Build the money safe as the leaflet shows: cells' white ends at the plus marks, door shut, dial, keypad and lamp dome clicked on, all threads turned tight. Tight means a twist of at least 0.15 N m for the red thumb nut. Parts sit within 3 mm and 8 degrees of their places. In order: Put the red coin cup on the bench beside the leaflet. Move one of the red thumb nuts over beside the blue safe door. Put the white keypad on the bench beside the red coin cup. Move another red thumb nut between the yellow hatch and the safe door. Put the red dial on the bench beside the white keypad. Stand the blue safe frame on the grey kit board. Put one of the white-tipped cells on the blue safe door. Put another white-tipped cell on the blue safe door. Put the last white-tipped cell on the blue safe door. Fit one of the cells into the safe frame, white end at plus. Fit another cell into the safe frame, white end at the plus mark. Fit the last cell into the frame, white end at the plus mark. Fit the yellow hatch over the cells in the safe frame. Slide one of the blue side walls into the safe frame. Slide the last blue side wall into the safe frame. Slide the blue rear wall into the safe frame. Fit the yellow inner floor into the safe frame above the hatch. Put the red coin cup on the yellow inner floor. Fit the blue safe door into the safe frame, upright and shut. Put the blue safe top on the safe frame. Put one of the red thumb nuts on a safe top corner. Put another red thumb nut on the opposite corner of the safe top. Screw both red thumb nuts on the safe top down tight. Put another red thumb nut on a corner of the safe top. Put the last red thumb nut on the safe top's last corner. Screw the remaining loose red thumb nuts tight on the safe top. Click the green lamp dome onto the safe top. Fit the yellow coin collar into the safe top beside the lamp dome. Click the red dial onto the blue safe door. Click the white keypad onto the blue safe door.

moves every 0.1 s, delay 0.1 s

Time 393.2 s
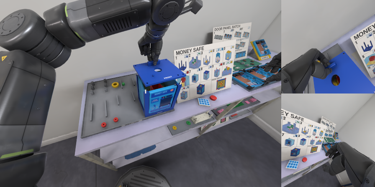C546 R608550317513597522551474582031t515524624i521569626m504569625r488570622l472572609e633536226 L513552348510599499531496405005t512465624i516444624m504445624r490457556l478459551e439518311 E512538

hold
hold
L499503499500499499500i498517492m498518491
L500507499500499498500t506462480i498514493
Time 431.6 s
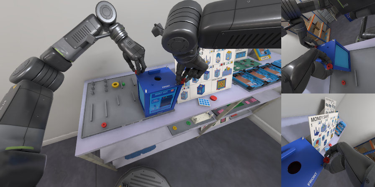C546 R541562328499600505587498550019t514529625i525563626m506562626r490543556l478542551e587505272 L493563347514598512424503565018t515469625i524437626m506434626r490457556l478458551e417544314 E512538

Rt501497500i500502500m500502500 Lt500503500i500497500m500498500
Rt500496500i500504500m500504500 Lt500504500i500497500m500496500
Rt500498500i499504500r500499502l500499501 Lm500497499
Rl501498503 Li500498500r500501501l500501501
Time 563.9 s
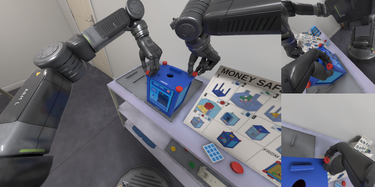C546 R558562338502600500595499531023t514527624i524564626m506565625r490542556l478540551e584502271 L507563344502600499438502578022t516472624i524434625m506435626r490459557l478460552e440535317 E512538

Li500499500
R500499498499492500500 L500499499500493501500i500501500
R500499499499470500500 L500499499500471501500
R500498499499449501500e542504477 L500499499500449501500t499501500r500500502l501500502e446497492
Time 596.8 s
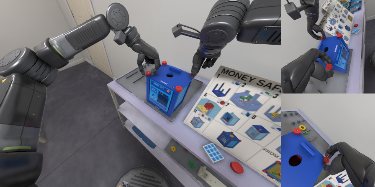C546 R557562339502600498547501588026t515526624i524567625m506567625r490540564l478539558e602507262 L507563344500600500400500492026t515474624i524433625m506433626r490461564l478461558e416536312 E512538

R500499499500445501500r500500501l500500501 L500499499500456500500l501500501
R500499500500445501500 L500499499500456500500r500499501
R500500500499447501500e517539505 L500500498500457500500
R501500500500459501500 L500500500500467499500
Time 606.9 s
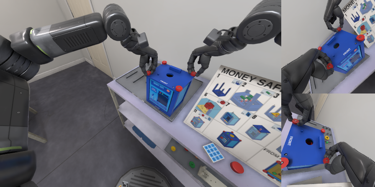C546 R557562339501600499478501597014t509531623i525558625m506561625r490542556l478542551e616521257 L507563344501600499416500446013t520468624i524439626m505441624r490457556l478458551e412527308 E512538

R501500499500520499500t515532486m499484492 L501500498500520500500e503508504
R501500499500520499500 L501500498500520500500t495470487i496522491
R500499499500520499500t518532486i496486494m499483492 L500500497500520500500
R500500499500520500500 L500500497500520500500t491470487m500508496
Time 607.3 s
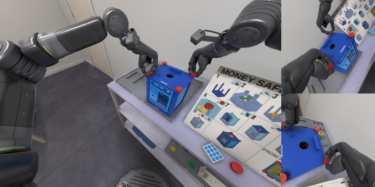C546 R558563339501600499503501600012t507532623i525558625m506560625r490543556l478542551e613517258 L507564345501600499405501469012t524468624i523438626m506444623r490457556l478458551e413531309 E512538

R499499499500520500500t519531486i495484492 L500500497500520500500t489470487m500506497
R499499499500520500500t521532486 L501500497501520500500t487470487
R500499499500514499500 L500500497501514501500t485471486
Re493493502 L500500497500507501500t483471486i499522491
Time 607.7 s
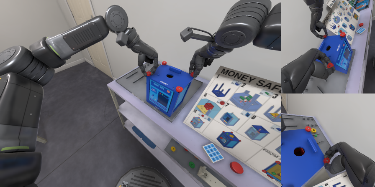C546 R557563339501600499529501596013t511531624i525557624m506561625r490543556l478542551e609514261 L507564345502600499400502494010t527466624i521437626m505445623r490457556l478458551e416535311 E512538

Rt517533485i496486494
Rt514527490i497489496m499486494 Lt486477490i499519493m500504497
Rt506511498i498496499m500494498 Lt494492498i499507498m500502499
Rt500499500i500501500m501500500 Lt500501500i499500500m500499500
Rt500499500m501501500 Lt500502500i499499500
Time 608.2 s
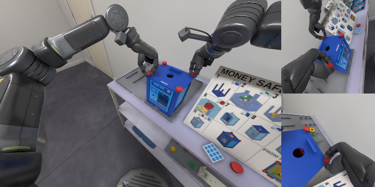C546 R557563339502600499531500595014t511530624i525557625m505561625r490543556l478542551e607512261 L507563344502600499400502496010t527466623i522436626m504445623r490457556l478458551e416536312 E512538

Rt501499500i500502500m500502500 Lt499502500i499499500m500498500
Rt501499500i500502500m500502500 Lt498502500i499498500m500497500
R500498499t502496500i500506500m500505500r500500501l500500501 Lt497505501i499496500m500492501r500501501l500500501
Rt504497500i500508500r500498504l501498503 Lt492507501i501496499m501488502r500502504l500501504
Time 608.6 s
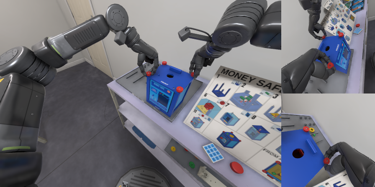C546 R558563339501600499531501595019t510527624i525559625m506564626r490543556l478542551e607512261 L507563344502600499400502497014t528468623i521434626m504444623r490457556l478458551e416536312 E512538

Rt504499500i499508500r500499503l501497504 Lt490505501m502487502r500501503l501503504
Ri499504500r500498506l500499504 L500499499t492502500i502500499m502494501r500502506l500501504
Ri499501501r500499505l500499503 Lt495500500i502502500m501499500r500501504l500500502
Rr500500504 Li501502500m500502500r500500504l500500502
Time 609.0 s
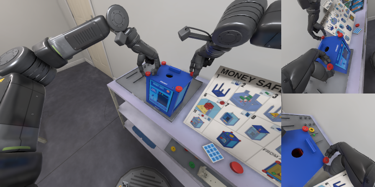C546 R557563339501600499532501595028t514525624i524568625m506568626r490541560l479540555e607512261 L507564344501600499400501497029t518474624i522430625m506431625r490459560l478461555e416536312 E512538

Rt501501500r500500502l500500502 Lr500500502
Rr500500502l500500502 Lt499500500i500501500m500501500r500500502l501500502
Rr500500502 Lr500500502
Rl501500502 Lr500500502l500500502
R499499499500499500500r500500501 L500498498500499500500
R499498500500496500500 L499497497500496500500r500501501
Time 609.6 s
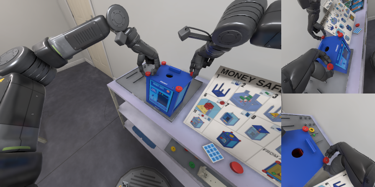C546 R557563339501600499531501595027t515526624i524568626m506568626r490541566l478539559e607512261 L507564344501600499400501497026t515474624i524433625m506433625r490459565l479460558e417536312 E512538

R499498500500485500500 L498497497500485500500l501500501
R500498499500468501500 L499498498500468501500e487482490
R500499498499454501500 L500499499500454501500
R501499499500448501500 L501499498500448500500
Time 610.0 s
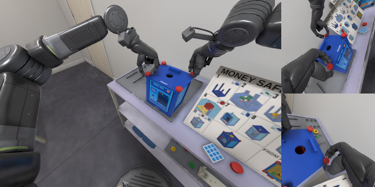C546 R557563340502600499512501599027t515526624i524568626m506568626r490540566l479539560e611515260 L507563344500600499403500477026t515474624i524433625m506433625r490460566l479460559e414533310 E512538

R501499500500451501500 L501499499500451500500
R501500500500462501500 L500499499500462500500e510475494
R500500500500475501500t500503501i500494500m500495500e503512503 L500499500500475500500t500496500i500504500m500504500
Rm500494500 L499499499i500505500
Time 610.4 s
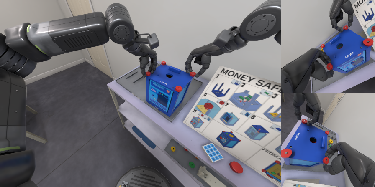C546 R557562340501600499451502587027t515526624i524568626m506568626r490540566l479539560e617526259 L507563344500600499435499424026t515474624i524433625m506433625r490460566l479460560e414522307 E512538

R499498499501496500500t500504500i500493499 L499499499500496500500t500496500i500505500m500505500
Rt500501500m500494500 Lt500501500i500505500m500505500
Ri500498500m500494500 L499499499i500501500m500505500
Rt500502499m500499499 Lt500495499i499502499m500501499
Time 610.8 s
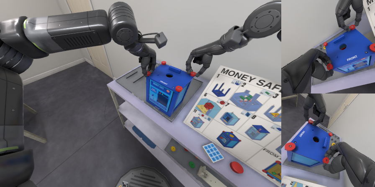C546 R557562340501600499442501581019t515528625i524562626m506562626r490540566l479539560e617526259 L507563344501600499443500418020t515472625i524437626m506437625r490460566l479460560e415520306 E512538

Rt501514496i499494498m500496497r500500499l500500499 Lt501481495i498508497m500506497r500500498l500500498
Rt502524492i498488496m499491495r500500497l500500497 Lt503470489i498514495m499512494r500500497
Rt503526491i497487495m499489495 Li498515495m499513494r500500497l500500497
Rt503525491i497487495m499489495r500500497l501500497 Li498516495m500514494r500500497
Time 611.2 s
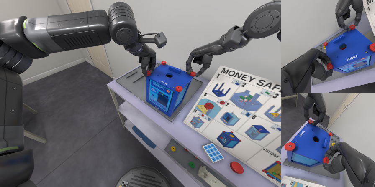C546 R557563340501600499442501581016t514530624i524562626m506560625r490540565l479539558e617526259 L507563343501600499443499418016t514469624i524438625m506439625r490460565l479460558e415520306 E512538

R499499499t504525491i497486495m500489495r500500497l501501498 L500499499t503478492i498513495m500511495r500500497l501499498
R499499499500501500500t504526491m500489495l501501498 Lr500500497l501499498
R499500499t504527490r500500497l500500498 L500500499500501500500r500500497l500499498
R499500499500501500500i498485495m499488495l500500498 Li497513496r500500497l500500498
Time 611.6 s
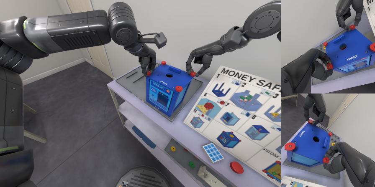C546 R557563340501600499442501582015t514530624i524561625m506560625r490540561l479540555e617526259 L507563344501600499443499418015t514469624i524439625m506439625r490460561l479460555e415520306 E512538

R499500499500504500500t504528489m499488494r500500497l500500498 L500500499500504500500
R499500499500510500500t505530488i497484494m499487494l500501498 L500500499500510500500t504477492r500499498l500499498
R499500499500516500500t506533486i496483493m500486493r499501498 L499500499500516499500t504476491i498514495l500499498
R499500499500519500500m500485493l500501499 L499500499500519499500t504473489i498516494m500512494r500499498
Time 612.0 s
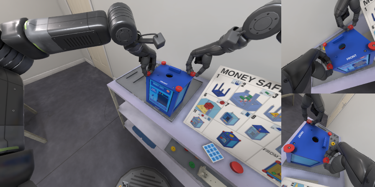C546 R557563340501600499447501585015t513531624i525560625m505560625r491540558l479540553e617526259 L507563344500600499438499421016t515470624i523438626m505440625r490460558l479459553e414521306 E512538

R500500499500520499500l500501499 L500500499500520500500t503470487i497518493m500513494r499499499l500500499
R500500499500520499500t509533486r500501499 L500500498501520500500t502468487
R500500499500520499500e493486500 L500500498501520500500i497519492r499498499
R500500499501520500500t513533486i497485494m500484492r500501499 L500500498500520500500t499469486
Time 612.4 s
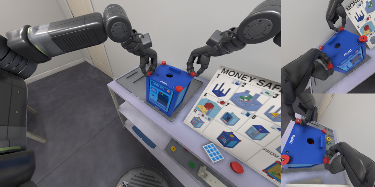C546 R557563340501600499474501597014t508531624i524559625m506560625r490541557l478542551e615521258 L507563344501600499418500442014t519468624i523438626m505441624r490459557l478458551e412527307 E512538

R501500499501520500500 L501500498500520500500
R500500499500520500500t516533485i497487494r500501499 L501500498500520500500t495471487
R500499499500520500500 L501500498500520500500e503509504
R500499499500520500500t519533486m496482491 L501500498500520500500
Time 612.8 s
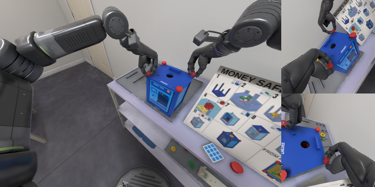C546 R557563340501600500496500600013t506532623i525557624m509561625r490542556l478542551e613518259 L507564344501600499407501462012t523467624i525438625m505442624r490457556l478458551e412531309 E512538

R500499499500520499500t521533486i496488495m496481490 L501500497500520500500t491471487m500509495
R500499499500520500500t523533485 L500500497500521500500
R499499499500517500500i495485494m501485493e486489507 L500500497500518500500t487471487m501506497
R499499499500511500500 L501499496500511500500
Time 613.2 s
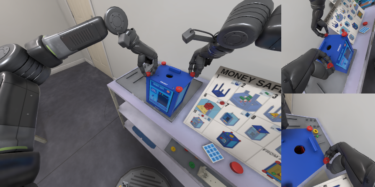C546 R557563340501600499522500597010t504534622i525558625m505558624r490543556l478542551e609514261 L507564344501600499401501487010t526466623i525438625m505445623r490457556l478458551e414534311 E512538

Rt525532485 Lt484472487i496521492
Rt512529488i498485494m499488494
Rt511527488i498486494m498490494 L501499497500502500500t491481493i497512496m500503498
Rt510516495i499493497m499496497r500500503l501499502 Lt498497500i499502500m500501500
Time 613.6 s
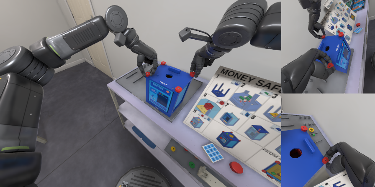C546 R558563340501600499532500595009t506534622i523560625m507556624r490543556l478542551e607512261 L506564344501600499400501495010t527467623i526438625m505446623r490457556l478458551e415535311 E512538

R496498499t511498501i499503500m500506501r500499504l500499503 Lt500501500i499499500m500499500
Rt509490503i500508501m500511502r500498508l500499505 L501499497t499501500i500498500m500497500
Rt511489503i500508501m500511502r500499504l500499504 L501499497t498501499i500497499m500496500
Rt513490502m499507501 Lt497501500i500496500m500495501
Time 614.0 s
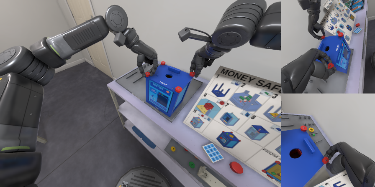C546 R558563340501600499532500595014t506533622i524563625m507562624r490541560l478541554e607512261 L506564344501600499400501497012t530469624i525437625m505447623r490457556l478458551e415536312 E512538

Rt505496501m500502500r500500502l500500502 Lt493504500i500496500m500489501r500501502l500501501
Rt501500500i500499500r500499503l500500502 Lt491505501i499498501m501488502r500501504l501503503
Rt498502500m500499500 Lt489505501i499499500m501491502r501503505l501502505
Rr500500502 Lt487503500m501497501r500501506l501501503
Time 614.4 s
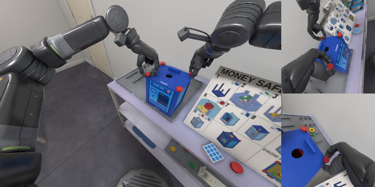C546 R557563340501600499532500595028t517525624i524568626m507568625r490540565l478540558e607512262 L507564344501600499400501497026t522474624i524432626m505433624r490459559l478461553e416536312 E512538

Lt494500500l500500502
R500499499l501499501 Lt499498500r500499503l500500502
Lr500500502
Lr500500502l501500502
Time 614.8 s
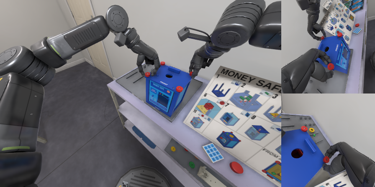C546 R557563340501600499532501595026t515526624i524567626m506567625r490540566l478540559e607512262 L507564344501600499400501497028t514475624i524432625m506432625r490459564l478461556e416536312 E512538

hold
R500498499 L500498499l500500502
R500485499 L499485499
R500470497t500499500i500502500m500502500 L499471501500499500500t500501500l500500501
R504465483502497500500t500498500 L494476513500490500500e503487498
